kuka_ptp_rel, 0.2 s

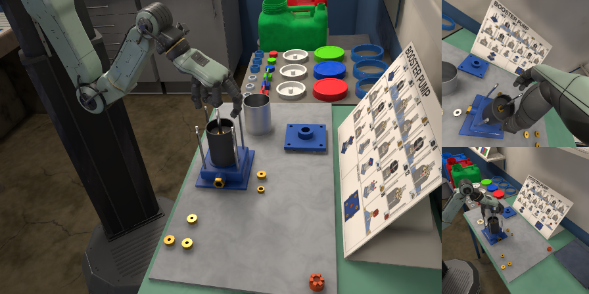R joints -39 3 135 -3 -101 3, 418 283 1036, 0 0 -100, 83 56 0, 92, tips 19 1 149, 31 112 150, 8 112 150, -13 49 80. Torso joints 730. Base. Camera 1186 -53 1548, -73 31 -61, 48 87 -13

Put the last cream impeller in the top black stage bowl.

PTP_REL {A1 -3.91, A2 -0.93, A3 1.15, A4 -3.03, A5 -0.46, A6 3.32}
GRIP(80.0)
SET_thumb({thumb_x 0.1, thumb_y 7.8, thumb_z 0.0})
SET_index({index_x 0.0, index_y -7.0, index_z 0.0})
SET_middle({middle_x 0.0, middle_y -6.8, middle_z 0.0})
